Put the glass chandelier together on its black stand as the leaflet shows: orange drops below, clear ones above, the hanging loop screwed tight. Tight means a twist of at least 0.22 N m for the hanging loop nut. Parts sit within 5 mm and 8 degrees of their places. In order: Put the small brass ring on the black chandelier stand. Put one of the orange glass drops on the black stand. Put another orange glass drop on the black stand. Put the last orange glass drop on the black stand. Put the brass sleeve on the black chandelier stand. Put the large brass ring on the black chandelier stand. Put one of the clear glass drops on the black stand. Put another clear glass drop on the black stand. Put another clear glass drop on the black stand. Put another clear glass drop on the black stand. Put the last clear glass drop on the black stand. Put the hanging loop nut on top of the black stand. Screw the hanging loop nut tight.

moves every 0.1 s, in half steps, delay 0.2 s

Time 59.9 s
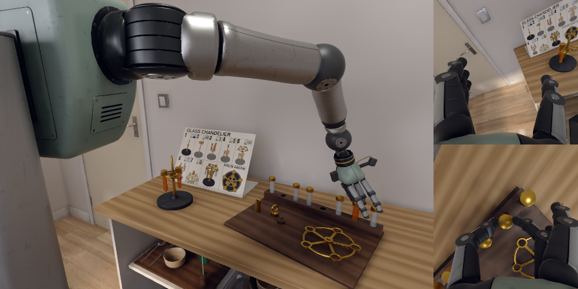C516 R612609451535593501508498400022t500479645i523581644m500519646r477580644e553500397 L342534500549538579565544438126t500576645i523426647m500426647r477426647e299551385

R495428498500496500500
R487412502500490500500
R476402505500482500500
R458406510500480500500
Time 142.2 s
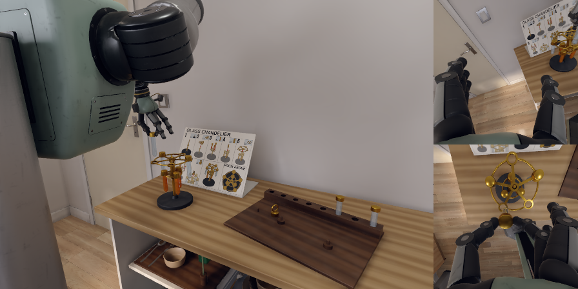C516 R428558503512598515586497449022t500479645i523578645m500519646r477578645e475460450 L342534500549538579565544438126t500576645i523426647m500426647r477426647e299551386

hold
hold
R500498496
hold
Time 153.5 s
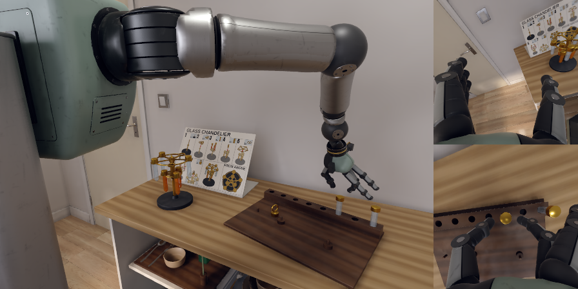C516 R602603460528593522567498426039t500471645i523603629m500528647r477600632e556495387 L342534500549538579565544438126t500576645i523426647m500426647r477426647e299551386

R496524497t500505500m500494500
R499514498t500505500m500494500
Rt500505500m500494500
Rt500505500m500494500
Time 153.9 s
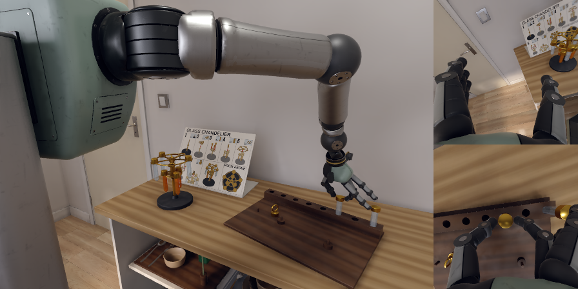C516 R602610460528593522567498426027t500477645i523603629m500521647r477599632e555498389 L342534500549538579565544438126t500576645i523426647m500426647r477426647e299551386

Rt500503499i500499501m500495498r500503497
Rt500506498i500496504m500489496r500501499
Rt500509496i500494505m500484493r500498502
Rt500510496i500494505r500495504
R497492499t500511496i500494505m500484494r500494504
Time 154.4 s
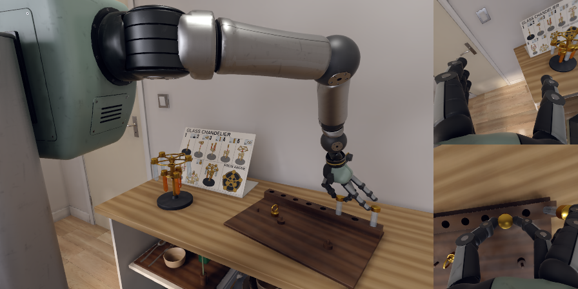C516 R602610460528593522567498426023t500478645i523601631m500519647r477598633e555498390 L342534500549538579565544438126t500576645i523426647m500426647r477426647e299551386

R497476499i500494505r500494504
R496458497i500493505r500495503
R488442499r500493504
R475432504500498500500
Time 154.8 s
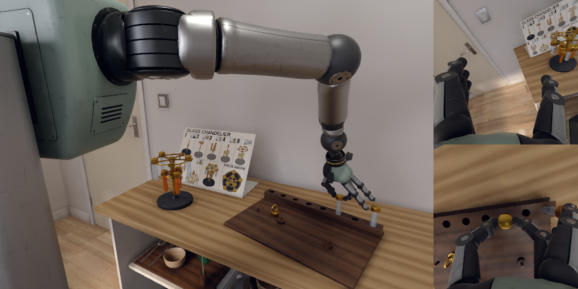C516 R602606460528593523567498426022t500479645i523592638m500518647r477590639e556496387 L342534500549538579565544438126t500576645i523426647m500426647r477426647e299551386

R443438511500496500500i500496502r500493504
R412448517500494500500i500496503r500494503
R398458520500492500500i500495503
R396460520500492500500
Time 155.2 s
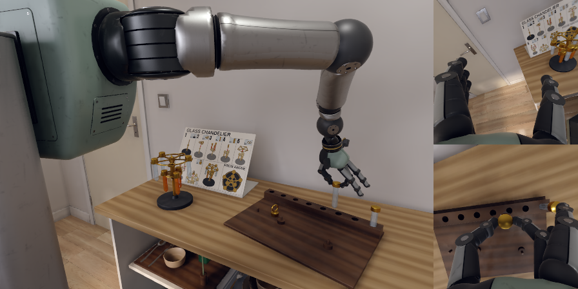C516 R593594462528593523569498427022t500479645i523588641m500518647r477584643e557490381 L342534500549538579565544438126t500576645i523426647m500426647r477426647e299551386

R394462521500492500500i500500499r500496501
R396464520498492501500i500500499r500497501e496484524
R396466520498494501500i500498501e493480530
R394468519500494500500i500495503e492482538
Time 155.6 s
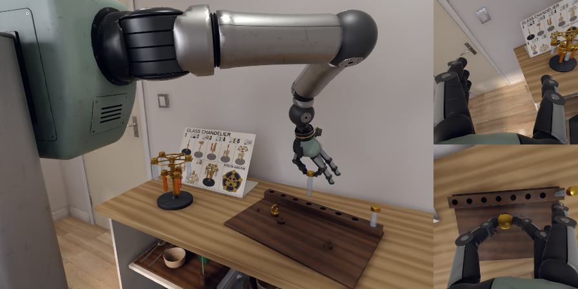C516 R568585467526593525573498432022t500479645i523584642m500518647r477578645e557487382 L342534500549538579565544438126t500576645i523426647m500426647r477426647e299551386

R395468519500492500500e490484543
R394466521500492500500e487482549
R394468521500492500500e482482558
R394468521498492501500e476480568
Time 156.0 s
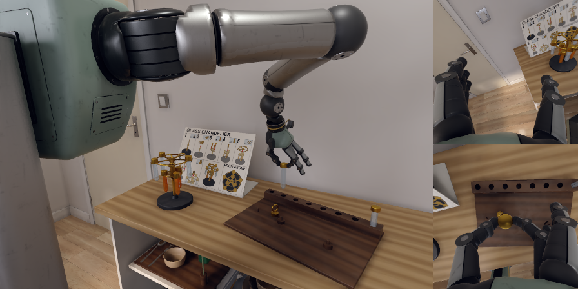C516 R548579471525593526576497435022t500479645i523580645m500518647r477578645e555483391 L342534500549538579565544438126t500576645i523426647m500426647r477426647e299551386

R394470521498492501500e473478567
R394472520501492502500e468482570
R394470520501494502500e459472574
R394470520500494500500e448456580
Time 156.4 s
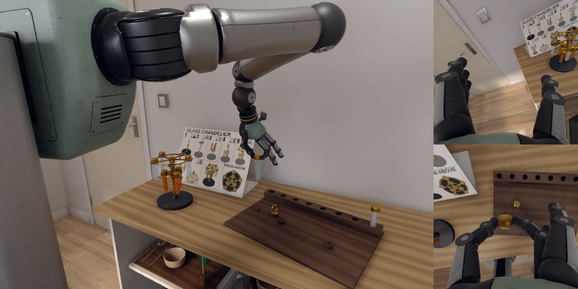C516 R525573476524593528580497440022t500479645i523579645m500518647r477578645e549479405 L342534500549538579565544438126t500576645i523426647m500426647r477426647e299551386

R394472521500492500500e439452580
R396472520500492500500e430448575
R395472519500492500500e426456571
R395474519498492501500e418456565
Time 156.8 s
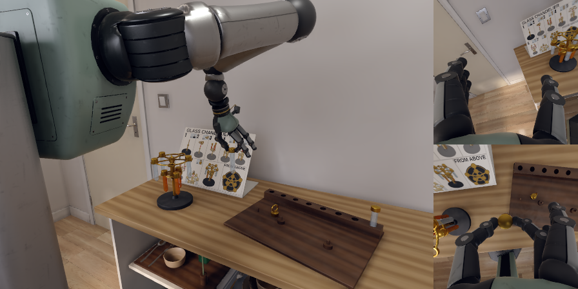C516 R501567481522593529583498444022t500479645i523579645m500518647r477578645e536469423 L342534500549538579565544438126t500576645i523426647m500426647r477426647e299551386

R394476520498492501500e412456562
R396476520500492500500e411468555
R394478520501492502500e414478547
R395480519501492502500e406470540
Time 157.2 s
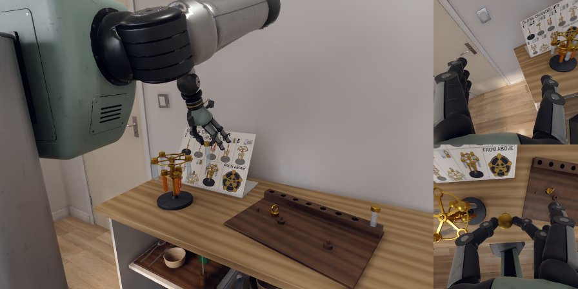C516 R478562486521593529586497450022t500479645i523579645m500518647r477578645e517460436 L342534500549538579565544438126t500576645i523426647m500426647r477426647e299551386

R394482521501492502500e398474537
R400488519500494500500
R428500512500494500500
R461508506
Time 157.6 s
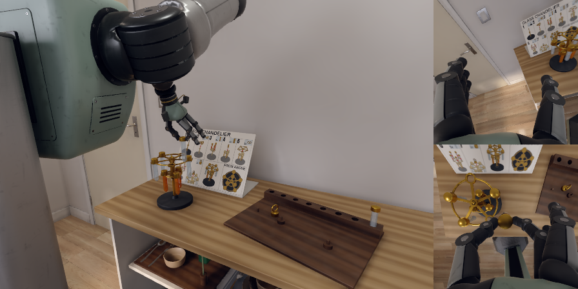C516 R455558491519593531589497454022t500479645i523579645m500518647r477578645e497455444 L342534500549538579565544438126t500576645i523426647m500426647r477426647e299551386

R487506502
hold
hold
hold
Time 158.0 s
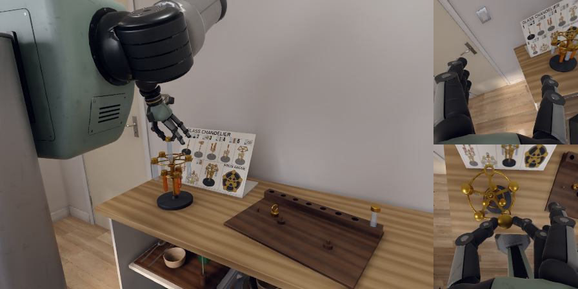C516 R447559493518593531590497456022t500479645i523579645m500518647r477578645e492457446 L342534500549538579565544438126t500576645i523426647m500426647r477426647e299551386

hold
hold
R503498496
R504498496
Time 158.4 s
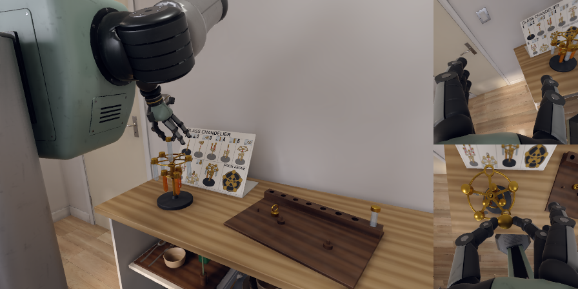C516 R447559493518593531590497456022t500479645i523579645m500518647r477578645e492457446 L342534500549538579565544438126t500576645i523426647m500426647r477426647e299551386

hold
hold
hold
R503512496
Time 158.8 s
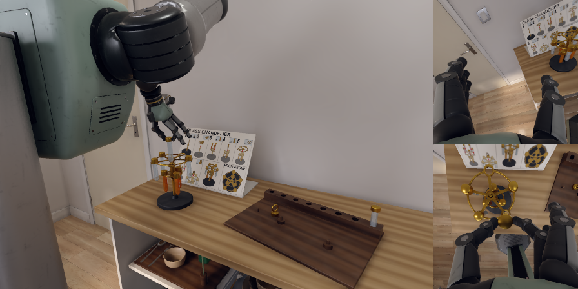C516 R447559493518593531590497456022t500479645i523579645m500518647r477578645e493457446 L342534500549538579565544438126t500576645i523426647m500426647r477426647e299551386

R506526495
R506530495
R505528497
R503528496
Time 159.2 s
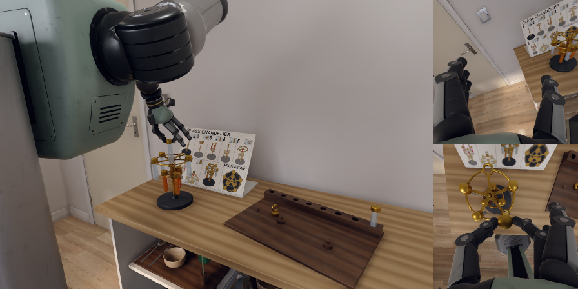C516 R447563493518593531590497456022t500479645i523579645m500518647r477578645e493460447 L342534500549538579565544438126t500576645i523426647m500426647r477426647e299551386

R500530496
R501540497
R501548497
R501544497
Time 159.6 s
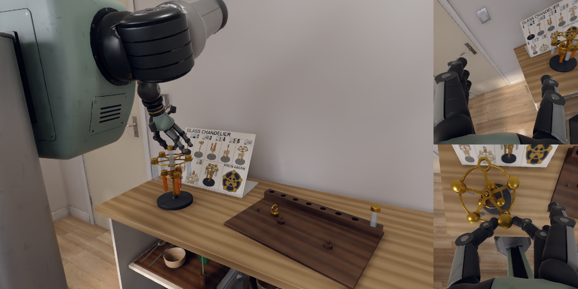C516 R448570493518593531590497456022t500479645i523579645m500518647r477578645e492465449 L342534500549538579565544438126t500576645i523426647m500426647r477426647e299551386

R501536497
R501528497
R503522496
R503514496
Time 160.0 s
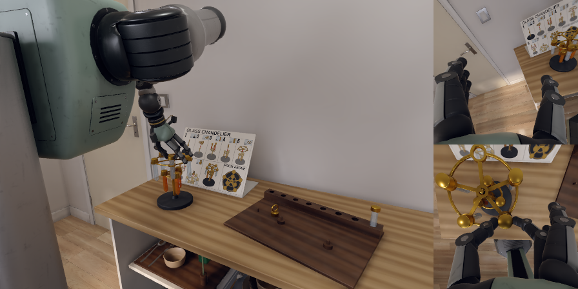C516 R447580493518593531590497456022t500479645i523579645m500518647r477578645e491471451 L342534500549538579565544438126t500576645i523426647m500426647r477426647e299551386

R501508497
R501502497
hold
hold
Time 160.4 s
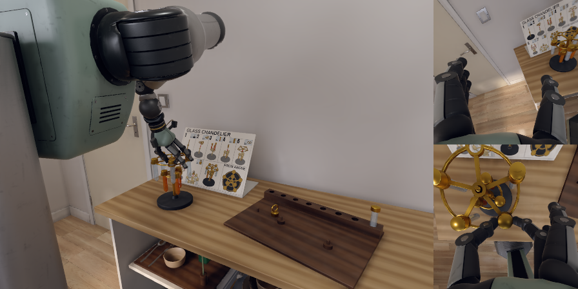C516 R448583493518593531590497456022t500479645i523579645m500518647r477578645e490472452 L342534500549538579565544438126t500576645i523426647m500426647r477426647e299551386

hold
hold
R501500497
hold
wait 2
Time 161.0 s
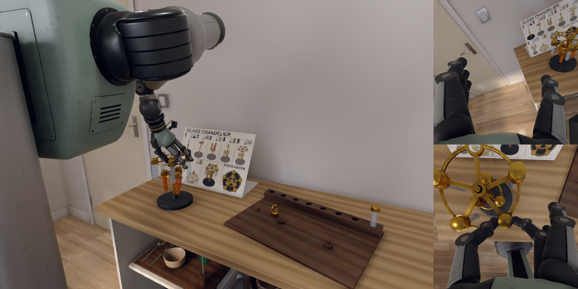C516 R448583493518593531590497456022t500479645i523579645m500518647r477578645e490473452 L342534500549538579565544438126t500576645i523426647m500426647r477426647e299551386

R503500496
hold
R501500497
hold
R501500497
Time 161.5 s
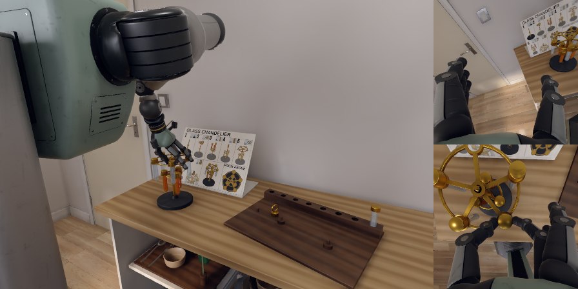C516 R448583493518593531590497456022t500479645i523579645m500518647r477578645e490473452 L342534500549538579565544438126t500576645i523426647m500426647r477426647e299551386

hold
hold
hold
R501500497
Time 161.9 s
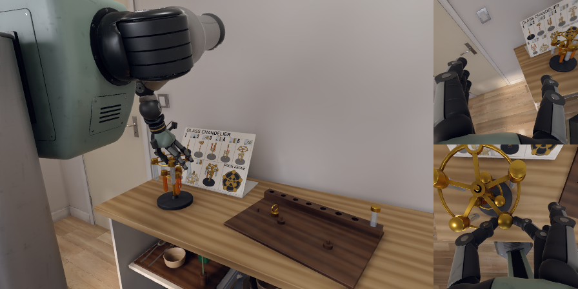C516 R448584493518593531590497456022t500479645i523579645m500518647r477578645e490473452 L342534500549538579565544438126t500576645i523426647m500426647r477426647e299551386

hold
R501498497
hold
hold
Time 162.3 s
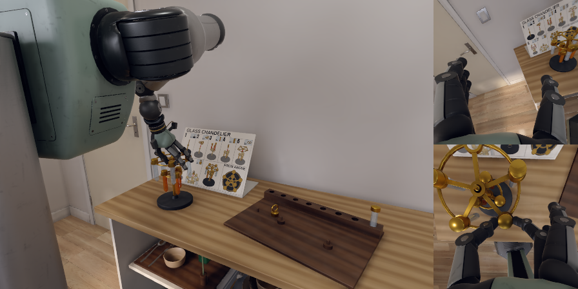C516 R448584493518593531590497456022t500479645i523579645m500518647r477578645e490473452 L342534500549538579565544438126t500576645i523426647m500426647r477426647e299551386

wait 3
Rt500508498i500501499m500488496
Rt500503499i500500499m500495499
Rt500499500i500500501m500501500
Ri500500501
Rt500499500
Rt500499500i500501499m500500499
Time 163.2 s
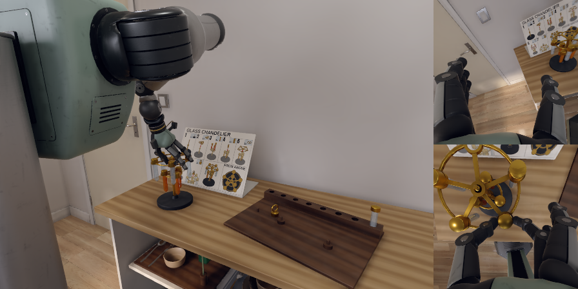C516 R448584493518593531590497456025t500478645i523581645m500520647r477578645e490473452 L342534500549538579565544438126t500576645i523426647m500426647r477426647e299551386

Rt500497500i500501499m500502500
Rt500493500i500506497m500507500r500507497
Rt500494500i500520487r500516491
Rt500497500i500518489m500504500r500516491
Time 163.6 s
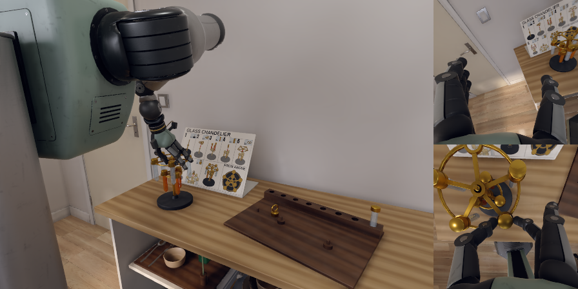C516 R448584493518593531590497456028t500476645i523577647m500521647r477578645e490473452 L342534500549538579565544438126t500576645i523426647m500426647r477426647e299551386

Ri500513491r500515490
Ri500512490r500510492
Ri500508493r500508494
Ri500508494
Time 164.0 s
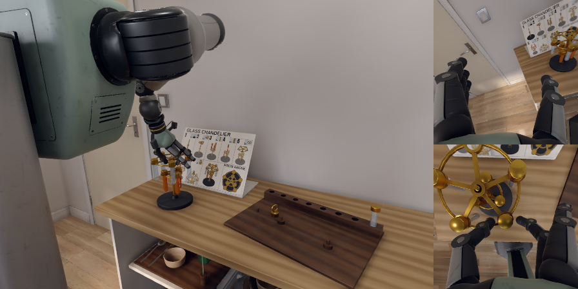C516 R448584493518593531590497456037t500471645i523595636m500526647r477597633e490473452 L342534500549538579565544438126t500576645i523426647m500426647r477426647e299551386

hold
R503496496
R503476496
R507450496t500499500m500501500
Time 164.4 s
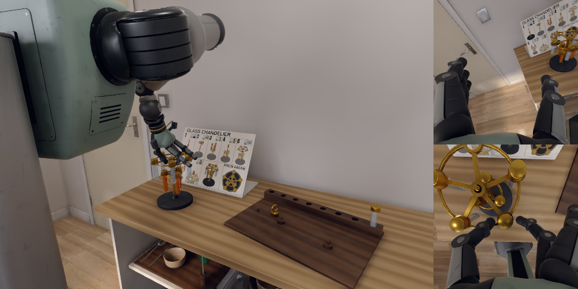C516 R448584493518593531590497456037t500471645i523602630m500526647r477602629e490473452 L342534500549538579565544438126t500576645i523426647m500426647r477426647e299551386

R532438488500504500500m500502500
R564440480502506499500
R587456472500506500500
R600474468500506500500
